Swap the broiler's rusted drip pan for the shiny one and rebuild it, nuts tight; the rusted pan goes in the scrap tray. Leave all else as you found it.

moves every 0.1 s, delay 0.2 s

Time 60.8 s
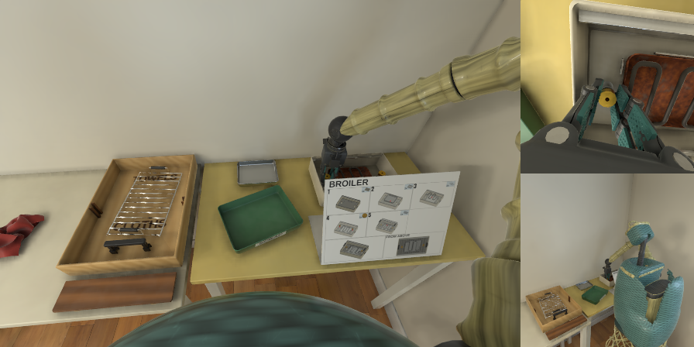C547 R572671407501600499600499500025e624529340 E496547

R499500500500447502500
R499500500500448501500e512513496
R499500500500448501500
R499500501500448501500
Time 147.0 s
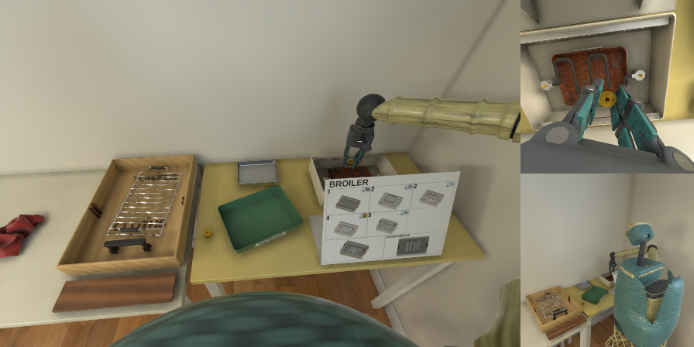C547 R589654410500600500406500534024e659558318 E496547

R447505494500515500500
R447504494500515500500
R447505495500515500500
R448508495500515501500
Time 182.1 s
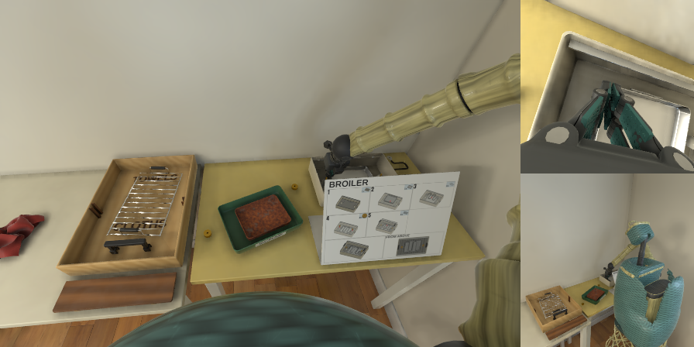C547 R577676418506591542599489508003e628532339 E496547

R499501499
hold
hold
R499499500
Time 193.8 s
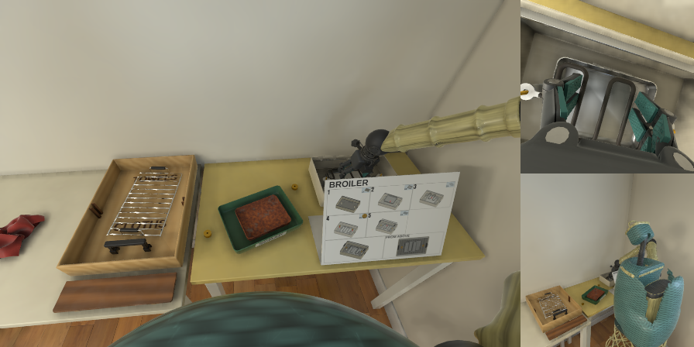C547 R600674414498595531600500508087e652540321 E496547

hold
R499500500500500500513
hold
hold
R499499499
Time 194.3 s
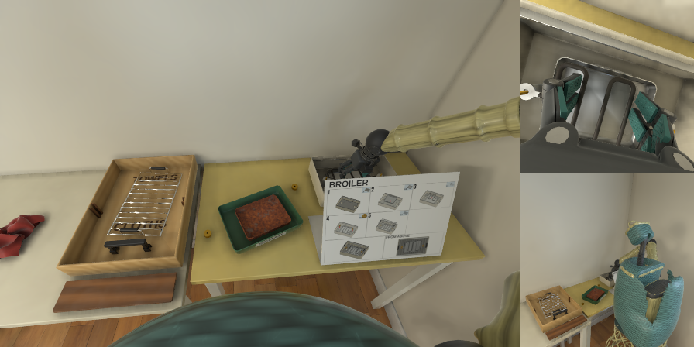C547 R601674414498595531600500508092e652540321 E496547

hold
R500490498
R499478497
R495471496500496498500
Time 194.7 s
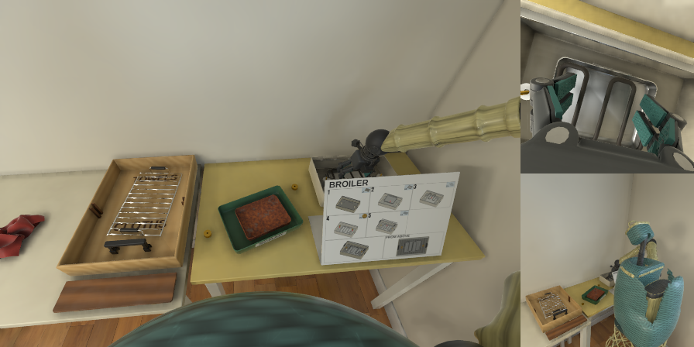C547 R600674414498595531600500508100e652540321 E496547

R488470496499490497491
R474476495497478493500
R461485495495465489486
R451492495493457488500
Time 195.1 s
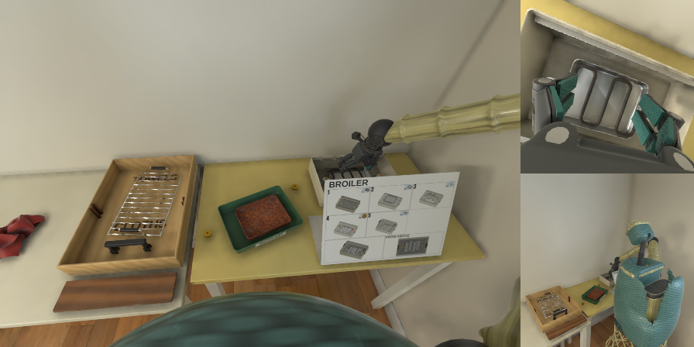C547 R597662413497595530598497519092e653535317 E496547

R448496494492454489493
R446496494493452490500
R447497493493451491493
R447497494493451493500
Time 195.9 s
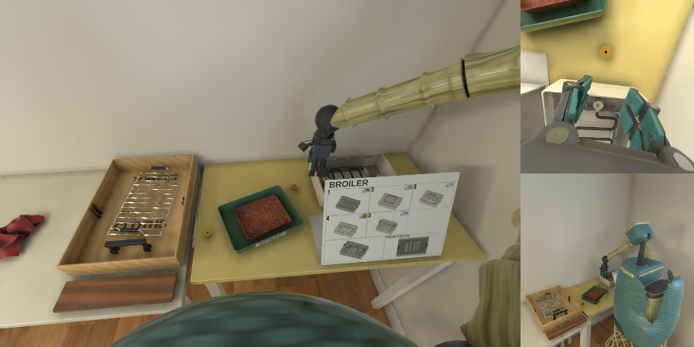C547 R554658407500600508496492600060e629530337 E496547

R477535497497478500500
R490535499498490501500
R497527500
R500515500
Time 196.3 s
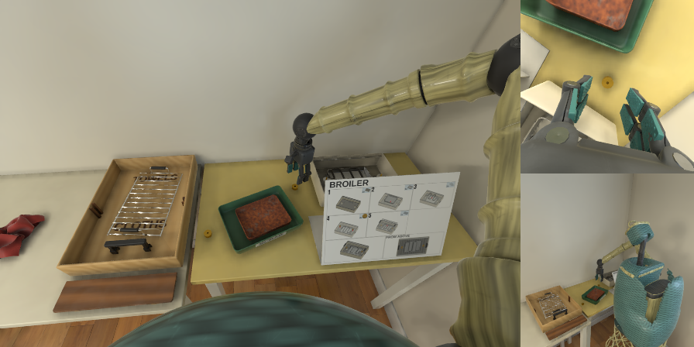C547 R541667406501600501454499589060e619538347 E496547

R500505499501500500500
hold
hold
hold
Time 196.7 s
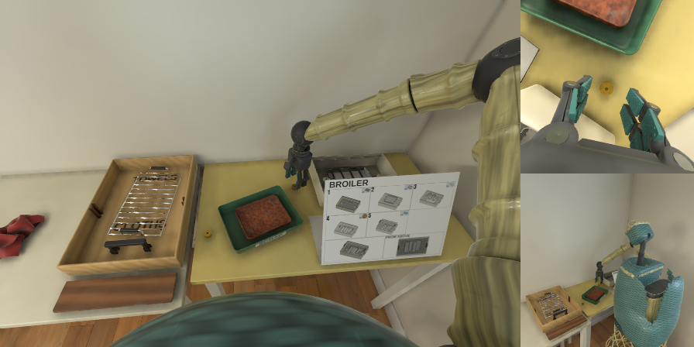C547 R540675406500600500451500587060e616543350 E496547

hold
R500508499500500500487
R500517499499500500480
R501521499
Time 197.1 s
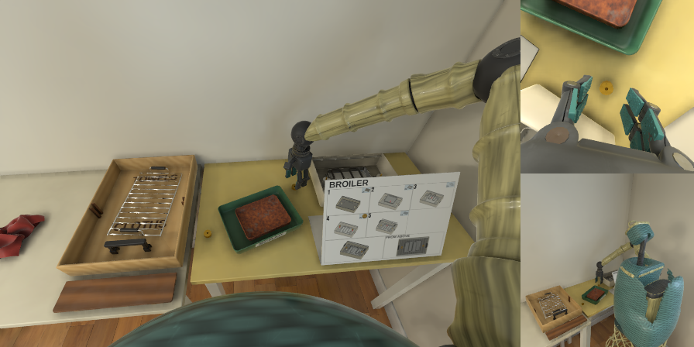C547 R540675406500600501451499587060e616543350 E496547

R501518500
R500514500
R499511499
R499506500
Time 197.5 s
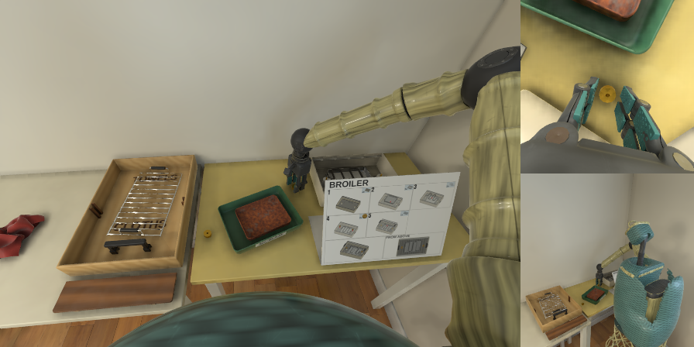C547 R540683405500600499451501587040e615548352 E496547

hold
hold
R500500499500500500480
hold
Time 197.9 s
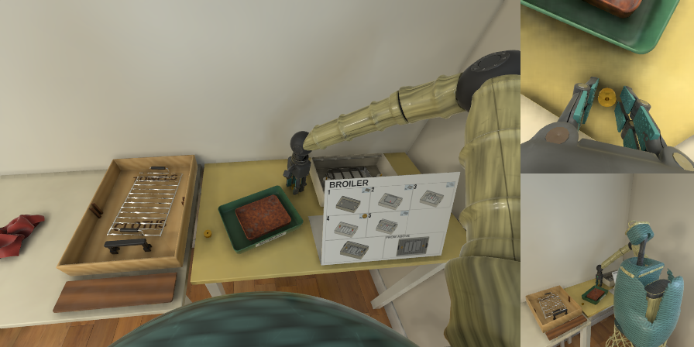C547 R540686405500600500451500587040e614550353 E496547

hold
hold
hold
hold
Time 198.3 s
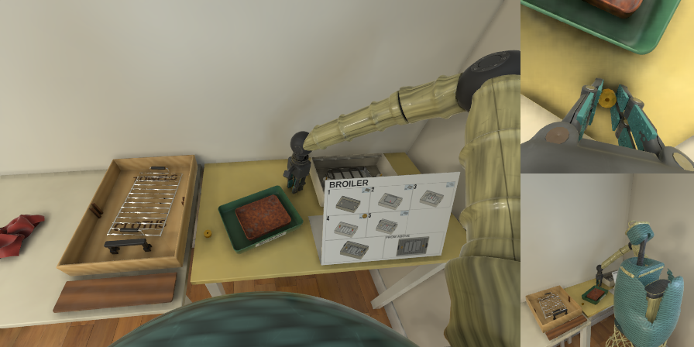C547 R540686405500600500451500587025e614550353 E496547

R499486500
R500470500
R501456500500499500500
R505451500500498500500
R516454502500495500500
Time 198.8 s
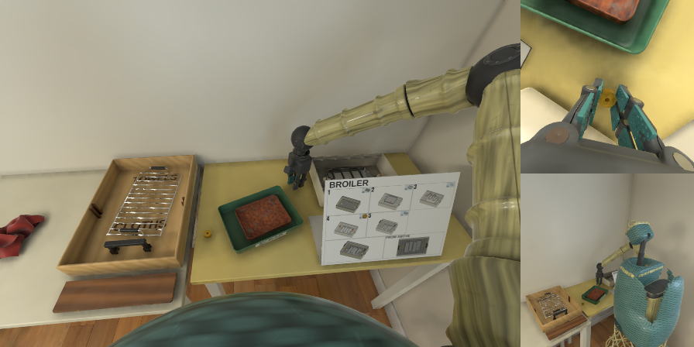C547 R540678405500600500451500587025e616546351 E496547

R529462503499491500500
R541476504499487500500
R549489505500484500500
R552498505500483500500
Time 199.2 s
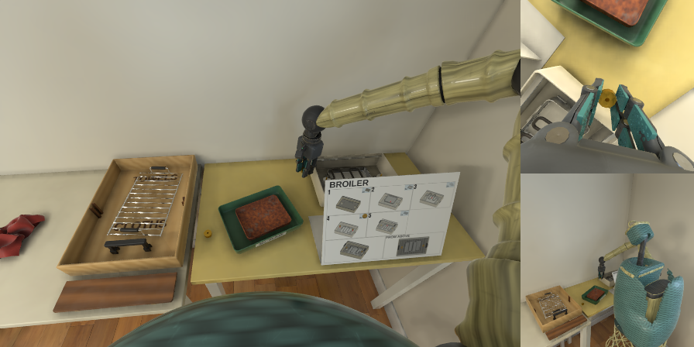C547 R549659406500600500442500582024e626537343 E496547

R552501505500483499500
R552503505500483499500
R551503506500483500500
R552502505500483500500
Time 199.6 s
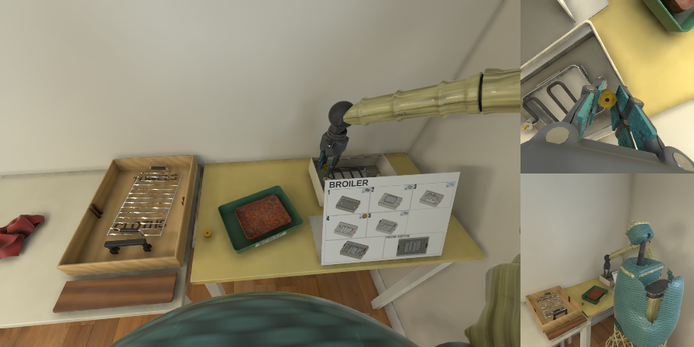C547 R571659408500600500424500564024e640540333 E496547

R552502505500484499500
R551502505500483499500
R551502505500483500500
R551502505500483500500
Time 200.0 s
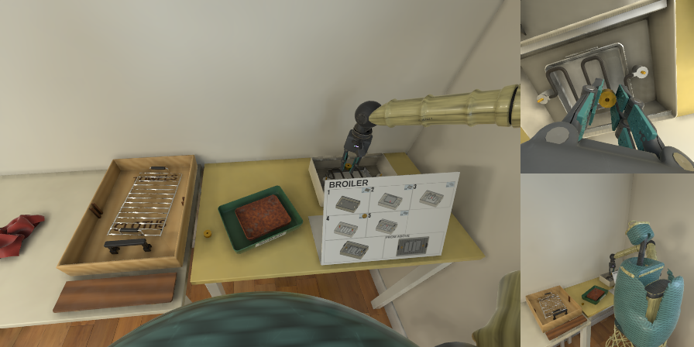C547 R594660411500600500410500543024e651545323 E496547

R551502505501483500500
R548502505501484499500
R544502504500486499500
R534501503500489499500
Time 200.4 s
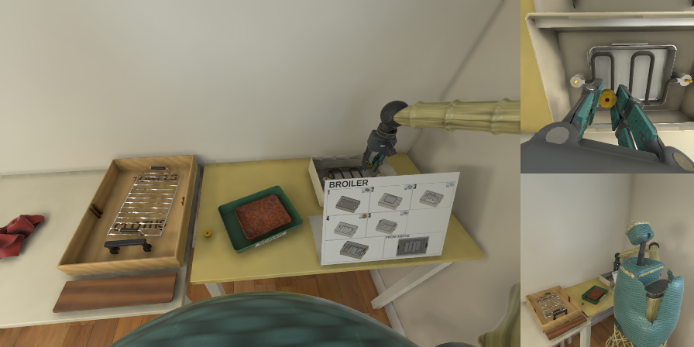C547 R617661413499600500402499519024e660550315 E496547

R523500502500492499500
R512499501
R503499500500499500500
hold
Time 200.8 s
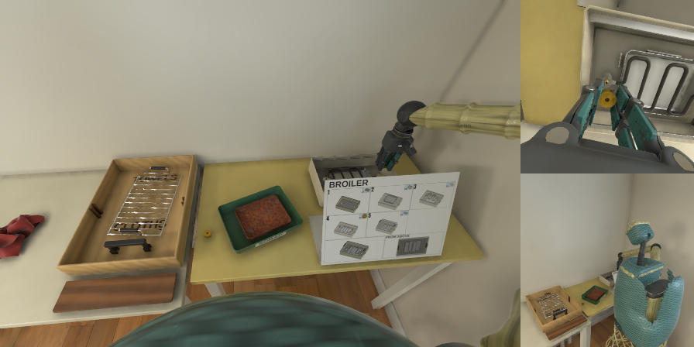C547 R630662415500600500400500504024e663553311 E496547

hold
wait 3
R499503493
R499508488
R500513490501500500500
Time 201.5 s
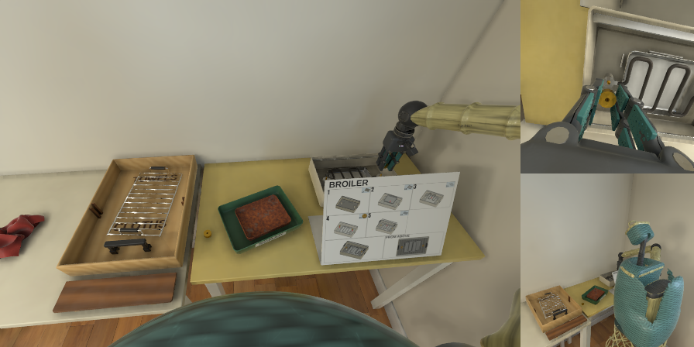C547 R630662415500600500400500504024e664554311 E496547

R500513496
R499509500
hold
hold
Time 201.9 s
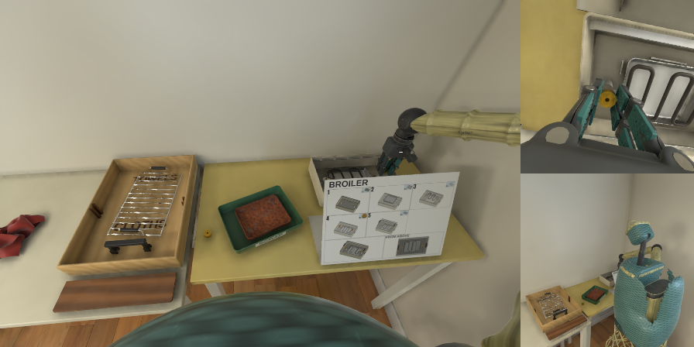C547 R631667411500600500400500504024e665555309 E496547

hold
hold
hold
R499501500
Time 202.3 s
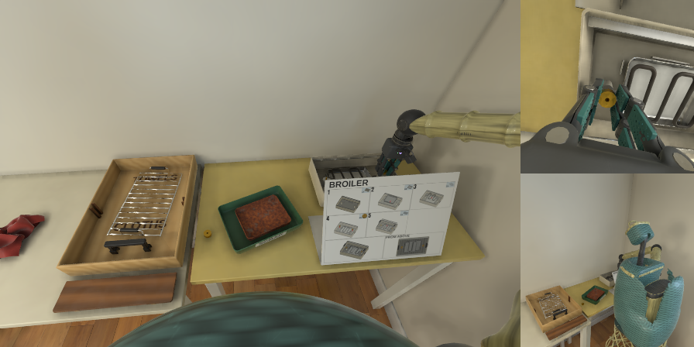C547 R630668411500600500400500504024e665555309 E496547

R499503499
R499504499
R500504500
R500504500
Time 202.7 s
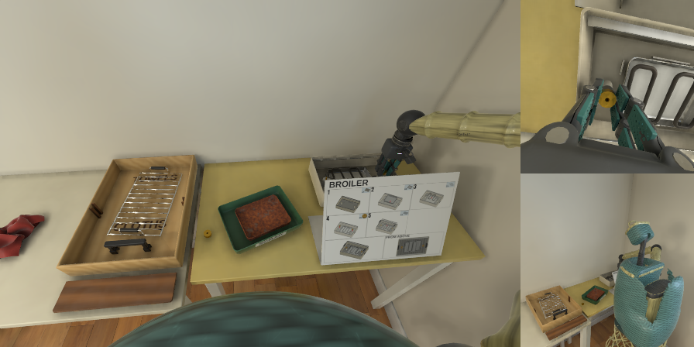C547 R630668411500600500400500504024e665556310 E496547

R499504499
R499504499
R499504499
hold
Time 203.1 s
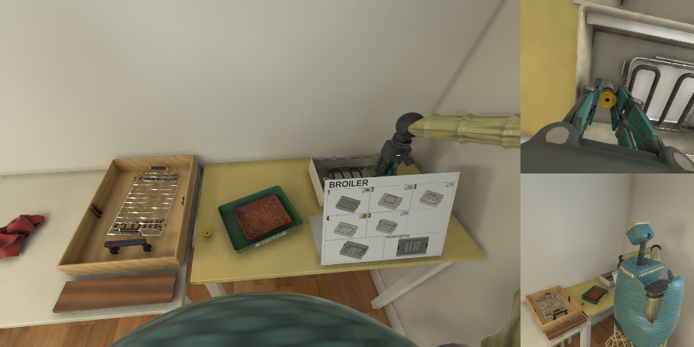C547 R630671411500600500400500504024e664556310 E496547

hold
R499502499500518499500
R499502499500536499500
R499502499500546500500
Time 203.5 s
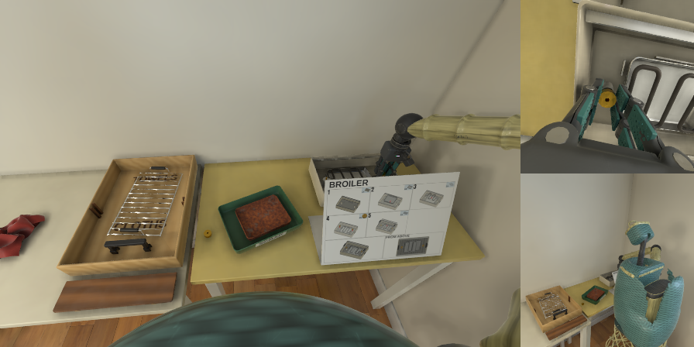C547 R631671412500600501400500504024e664557311 E496547

R499502499499550500500
R499502499499552500500e495492505
R499502499500552500500
R499502499500552500500
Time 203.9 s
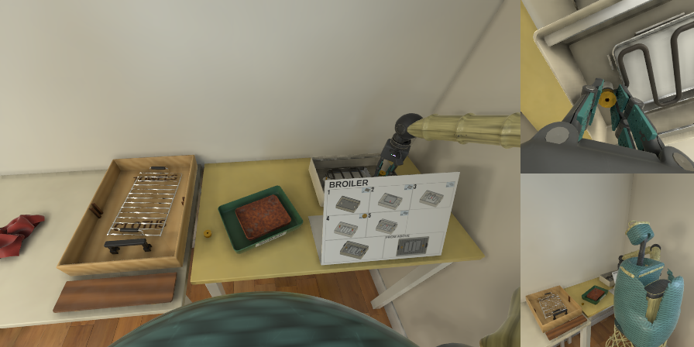C547 R630671412500600500421500562024e663555312 E496547

R499502499500552500500
R499502499500552500500
R499502499500552500500
R499502499500552500500
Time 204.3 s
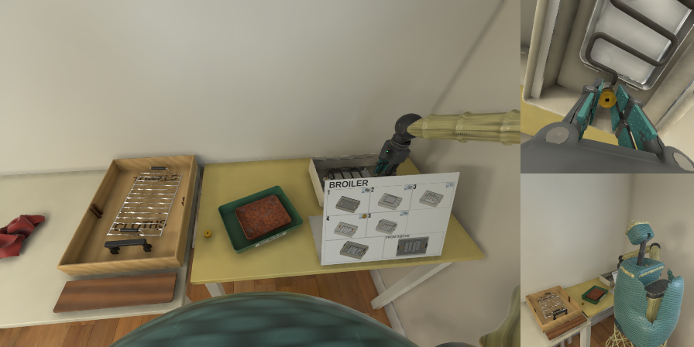C547 R631671412500600501486499599024e662552313 E496547

R499502499500552500500
R499502499499553500500
R499502499499553500500e491490508
R499502499500554499500
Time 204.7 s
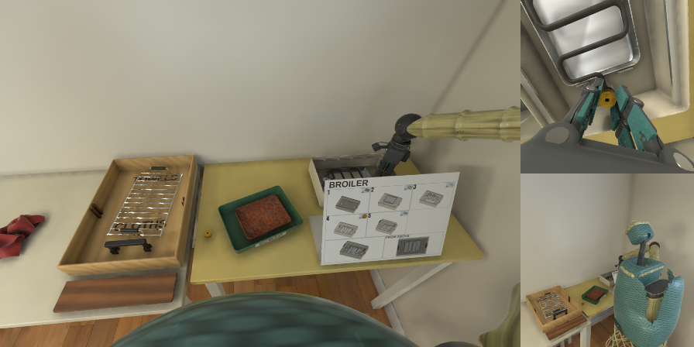C547 R631671412500600501559499581024e660549314 E496547

R499502499500555499500
R499502499500555500500
R499502499500555500500
R499502499499554500500
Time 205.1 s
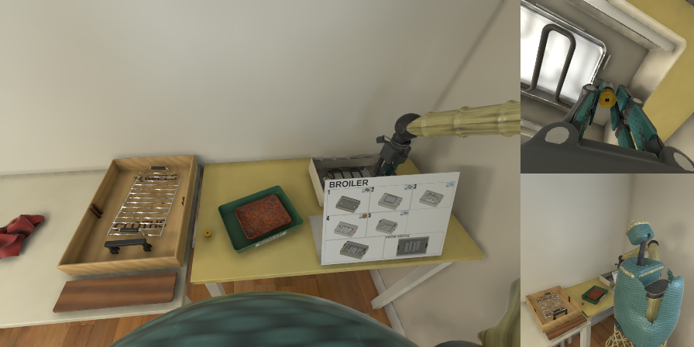C547 R631671412500600501599500514024e657544317 E496547

R499502499500554500500e485485511
R499502499500555499500
R499502499499555499500
R499502499499554500500
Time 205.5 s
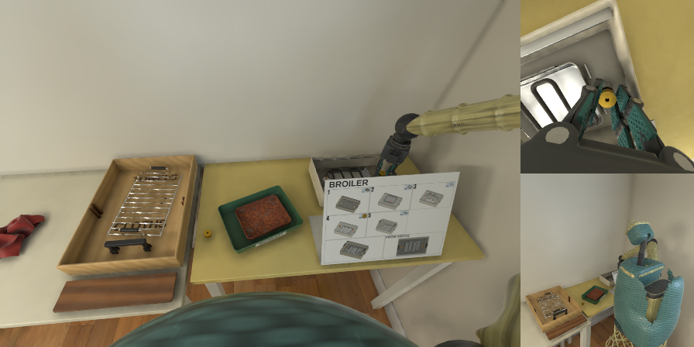C547 R630671412500600501579501439024e652538320 E496547

R499502499500554500500
R499502499500555499500
R499502499499555499500
R499502499499552500500e475486516
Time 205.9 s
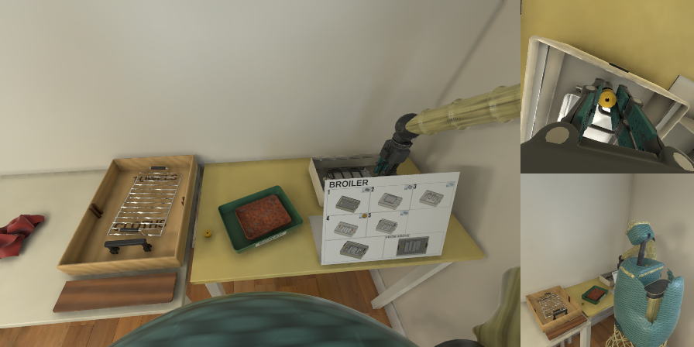C547 R630671412500600501510501401024e645532324 E496547

R499502499500548500500
R499502499500535500500
R499502499499517500500
hold
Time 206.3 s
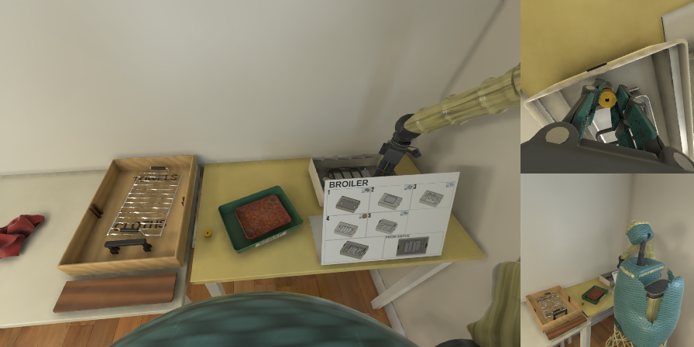C547 R631672411500600501438501421024e635525330 E496547

hold
R500500500500500500500
hold
hold
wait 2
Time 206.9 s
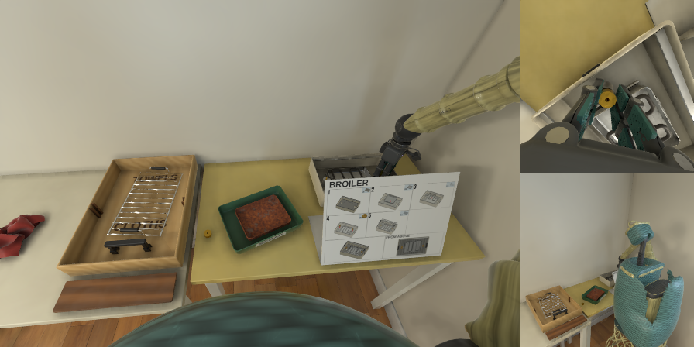C547 R631671411500600501427500431024e633524331 E496547

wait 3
R500500500500497500510
R499501499500483500509
R499502499500467500500
R499501499500455500500
R500500499500450500500
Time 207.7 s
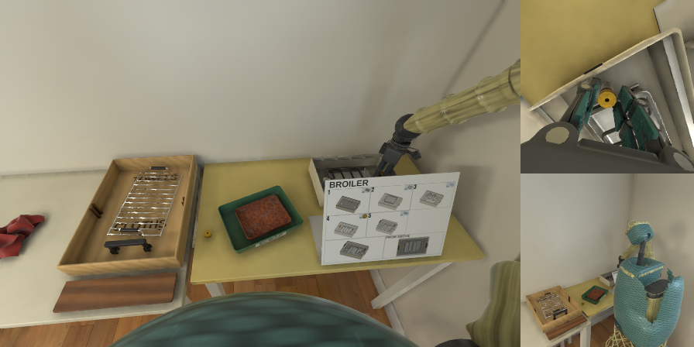C547 R631672411500600500435500424034e635525330 E496547

R500500499500449500500
R499500500500448500500e518515490
R499500500500448500500
R499499500500449500500
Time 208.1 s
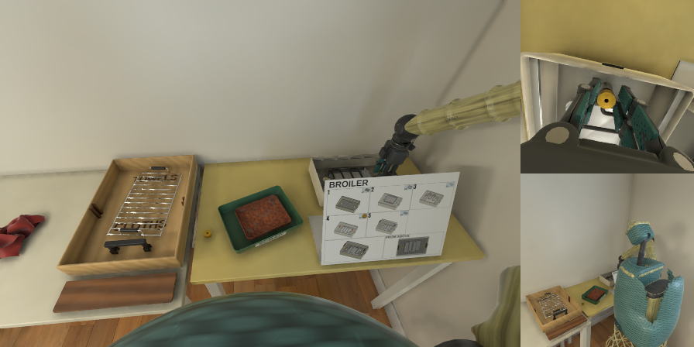C547 R631672411500600500510500401034e644532325 E496547

R500499499500449500500
R500500499500448500500
R499500499500448500500
R499500500500448501500
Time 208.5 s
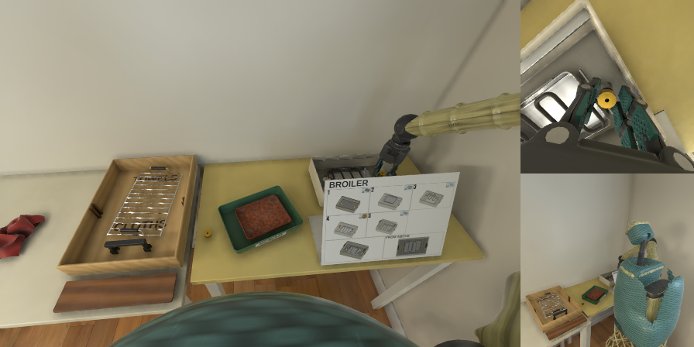C547 R631672411501600500577500436034e651538321 E496547

R499500500500448501500
R499500500500449500500e507510495
R499499500500449500500
R499499499500448500500
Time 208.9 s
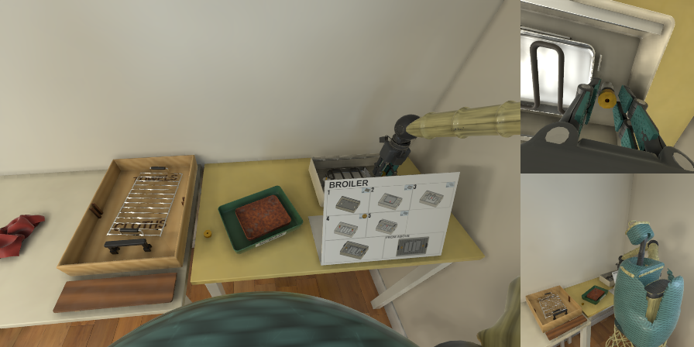C547 R630672411500600500600500509034e656544317 E496547

R500500499500448500500
R499500500500448501500
R500500500500448501500
R499500499500448500500
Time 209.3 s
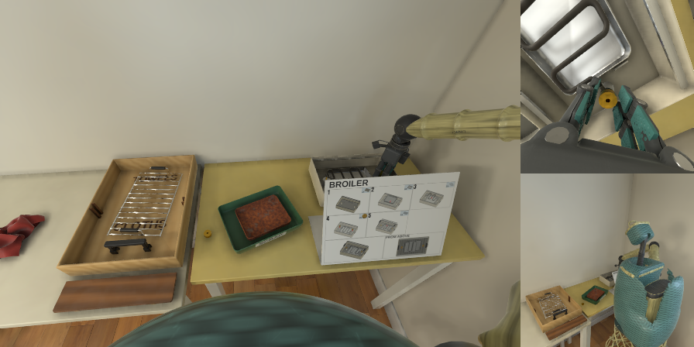C547 R631672411500600500565500576034e659548315 E496547

R499499500500449500500
R499499500500448500500
R499500499500448500500
R499499500500448500500
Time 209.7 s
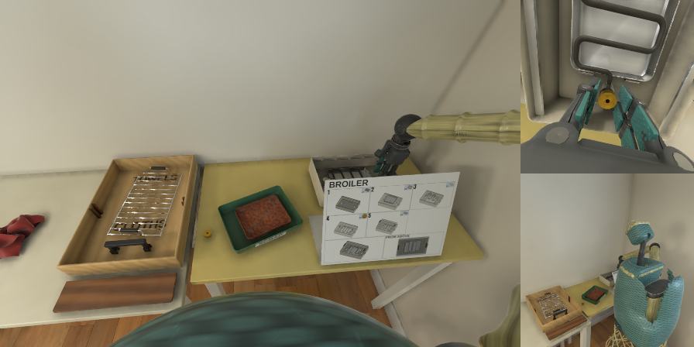C547 R631672411500600500493500600034e662552313 E496547

R500499500500448500500
R500499500500449500500
R499500499500453500500
R499500499500462500487
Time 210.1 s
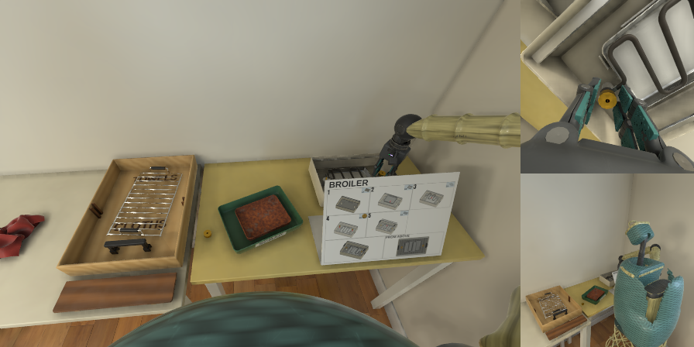C547 R631672411500600500425500566034e663555312 E496547

R499500500500494500500
R499500500500526500500e496493504
R499500499500545500500e490481509
R499500499500551500500
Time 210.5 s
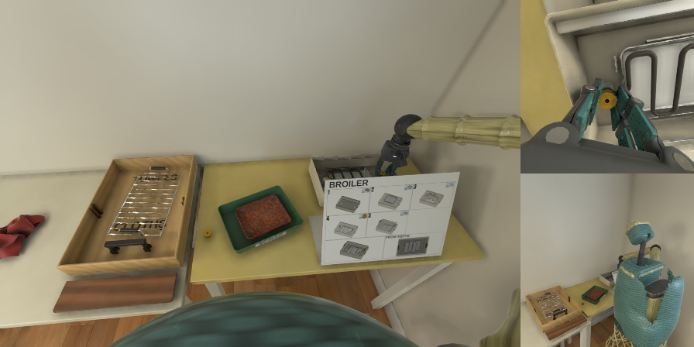C547 R630672411500600500409500541025e664556311 E496547

R500500499500552499496
R500500499500553499500e493490506
R500500499500553500500
R499500499499553500500
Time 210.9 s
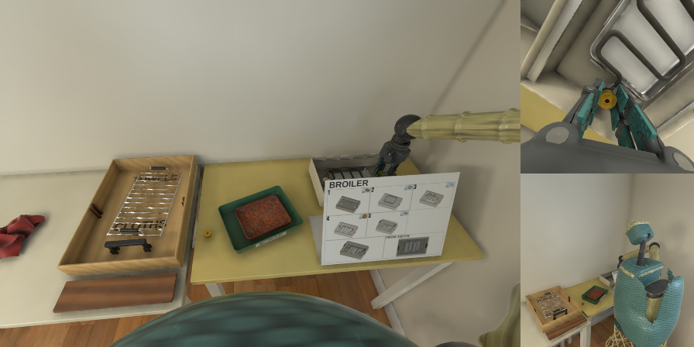C547 R631672411500600501461499592024e661550314 E496547

R499500499499552500500
R500500499500553500500
R500500499500552499500e490486507
R500500499500552499500
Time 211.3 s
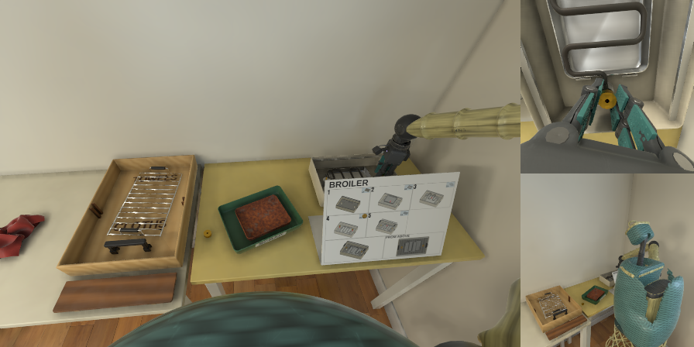C547 R630672411500600500537500593024e658546316 E496547

R499500499500553499500
R499500499500554500500
R500500499500553500500
R500500499499549500500
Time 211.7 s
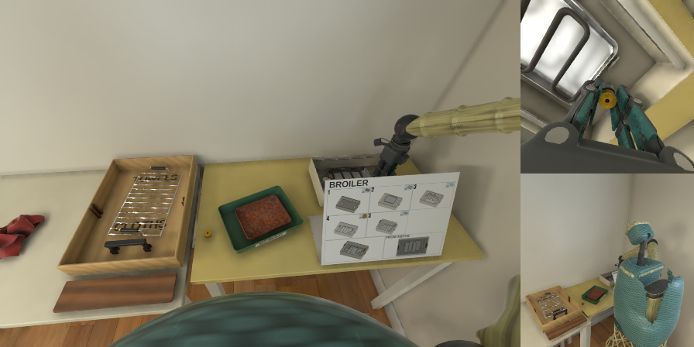C547 R631672411500600501592500539024e654541319 E496547

R499500499499547500500
R499500499500550499500
R499500499500553499500
R499500499500555499500
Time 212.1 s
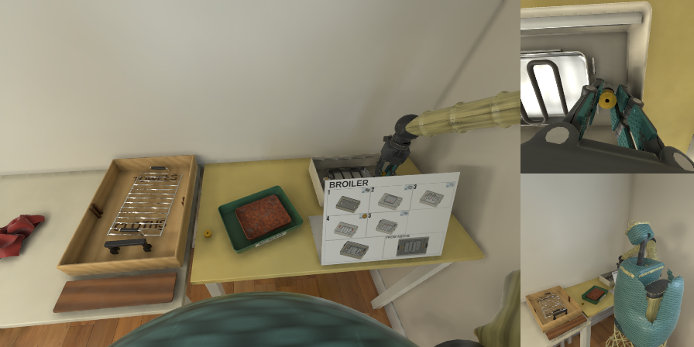C547 R631672411500600500597500475024e650536322 E496547

R499500499499555499500
R499500499499555500500
R499500499500555500500
R500500499500555499500e471484516
